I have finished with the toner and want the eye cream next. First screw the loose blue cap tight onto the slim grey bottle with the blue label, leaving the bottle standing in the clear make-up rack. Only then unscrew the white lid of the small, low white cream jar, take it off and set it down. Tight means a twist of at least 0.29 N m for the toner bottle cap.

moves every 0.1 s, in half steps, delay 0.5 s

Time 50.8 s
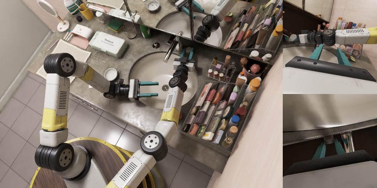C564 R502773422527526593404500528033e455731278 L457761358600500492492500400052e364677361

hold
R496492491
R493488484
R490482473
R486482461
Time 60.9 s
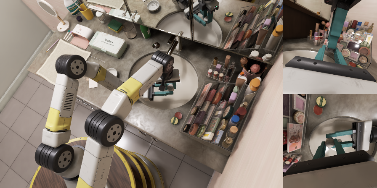C564 R474757357500600500400500500033e425666286 L477762356600500493493500400033e376680360

R500498496501392498500
R500498496501394498500
R499498497498394499500
R499498497498394499500
R500498496501394498500
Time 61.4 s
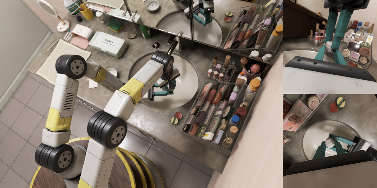C564 R474757357500600500420500440033e428665284 L477762357600500493493500400033e376680360

R500496496501394498500
R502498497501394498500
R501498498501392498500
R501498498501392498500
R501496498501394498500
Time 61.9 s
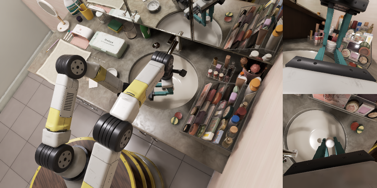C564 R474757357500600500510500400033e434665281 L477762357600499493493500400033e376680360

R501496498501394498500
R501496498501394498500
R501496498501394498500
R501496498503394499500
R500496500503394499500
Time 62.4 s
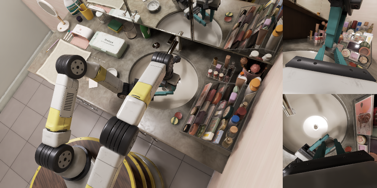C564 R474757357500600500585500448033e440665278 L477761357600499493493500400033e376680360

R500494500503410499500
R499494497501438498500
R499494497501458498500
R499492497500464500500
R499492497500472500500
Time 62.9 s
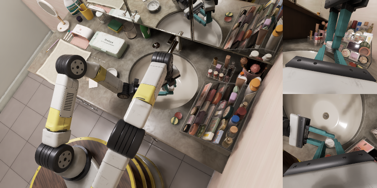C564 R474757356500600500584500554033e444667276 L477761356600500493493501400033e376680360

hold
hold
R498498496500500500500
hold
hold
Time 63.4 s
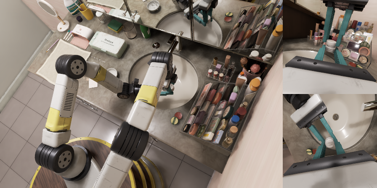C564 R475755357501600500538499592033e447668274 L477762356600500493493500400033e376680360

hold
hold
hold
hold
hold
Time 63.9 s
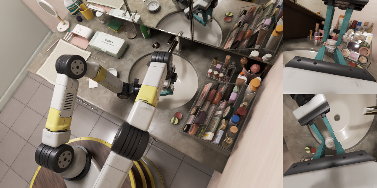C564 R475755357501600500533500594033e447668274 L477762356600500493493500400033e376680360

hold
hold
hold
hold
hold
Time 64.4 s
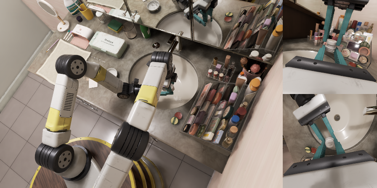C564 R474755357501600500533500594033e447668274 L477762356600500493493500400033e376680360

hold
hold
hold
hold
hold
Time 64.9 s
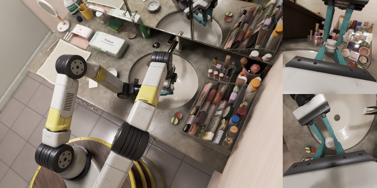C564 R474755357501600500533500594033e447668274 L477762356600500493493500400033e376680360

hold
hold
hold
hold
hold
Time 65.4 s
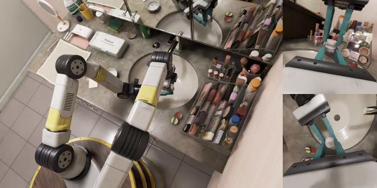C564 R474755357501600500533500594033e447668274 L477762356600500493493500400033e376680360

hold
hold
hold
R499494497
R497490493500502500500
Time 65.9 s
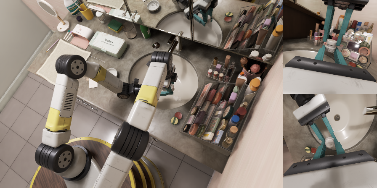C564 R474755357501600500533500594033e447668274 L477762356600500493493500400033e376680360

R492490486500508500500
R487496476500516500500
R478508463500524500500
R471518455500530500500
R470522449500534500500
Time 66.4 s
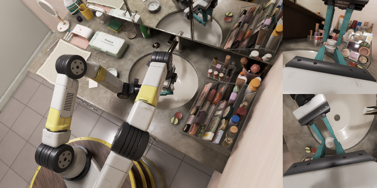C564 R475755357501600500533500594033e447668274 L477762356600500493493500400033e376680360

R469526446500536500500
R465532442498538503500
R464532443498538503500
R465536442496536502500
R468526448500536500500
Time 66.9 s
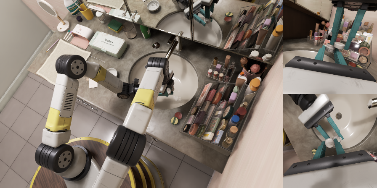C564 R470756350501600500550499587033e446659269 L477762356600500493493500400033e376680360

R468526448500536500500
R467526450500536500500
R471526455500532500500
R476528462500526500500
R484528472500518500500
